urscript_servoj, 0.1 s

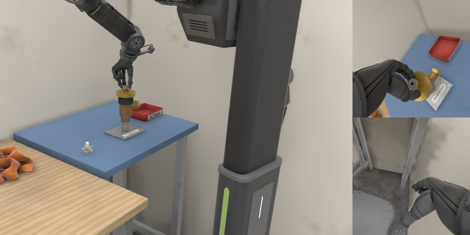R joints -19 10 -4 30 -31 29 59, 106 -242 635, -7 36 -93, 98 -15 -13, 81, tips 13 -10 103, 18 89 104, 3 90 105, -11 90 102, -24 88 86. L joints 91 27 -129 115 41 -59 106, 432 79 1013, -19 1 -98, -98 7 19, 29, tips 13 -18 104, 20 -60 105, 5 -60 105, -8 -34 51, -18 -33 47. Torso joints 931. Base. Camera -701 929 1402, 67 -66 -34, -69 -72 6
servoj([-0.3376, 0.1785, -0.0679, 0.5182, -0.5441, 0.5050, 1.0243]) # right
rq_move(0) # right
set_thumb([0.013, -0.010, 0.103]) # right
set_index([0.018, 0.089, 0.104]) # right
set_middle([0.003, 0.090, 0.105]) # right
set_ring([-0.011, 0.090, 0.102]) # right
set_little([-0.024, 0.088, 0.086]) # right
servoj([1.5871, 0.4792, -2.2487, 2.0025, 0.7209, -1.0237, 1.8482]) # left
rq_move(162) # left
set_thumb([0.013, -0.018, 0.104]) # left
set_index([0.020, -0.060, 0.105]) # left
set_middle([0.005, -0.060, 0.105]) # left
set_ring([-0.008, -0.034, 0.051]) # left
set_little([-0.018, -0.033, 0.047]) # left
set_torso([0.931])
set_base([0.000, 0.000, 0.0000])

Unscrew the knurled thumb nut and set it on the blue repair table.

servoj([-0.3347, 0.1796, -0.0685, 0.5128, -0.5440, 0.5084, 1.0257]) # right
servoj([1.6301, 0.5605, -2.2957, 1.9500, 0.8093, -0.6037, 1.0540]) # left
rq_move(163) # left
set_index([0.020, -0.060, 0.106]) # left
set_middle([0.005, -0.059, 0.105]) # left
set_ring([-0.008, -0.034, 0.053]) # left
set_little([-0.018, -0.034, 0.047]) # left
set_base([0.000, 0.000, 0.0001])
